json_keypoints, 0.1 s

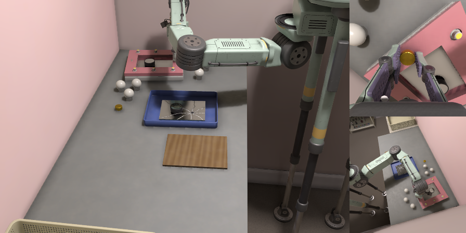R 654 -221 62, 0 0 -100, 52 85 0, 26. Base. Camera 433 1373 860, 12 -81 -57, -99 -14 -2
{"arm": {"points": [654.1, -221.0, 181.7, 642.2, -240.6, 61.7, 666.0, -201.8, 61.7]}, "base": [0.0, 0.0, 0.000]}

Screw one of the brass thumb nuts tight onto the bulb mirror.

{"arm": {"points": [654.3, -221.1, 182.7, 635.7, -232.6, 62.7, 672.5, -210.0, 62.6]}, "base": [-0.1, 0.0, 0.000]}
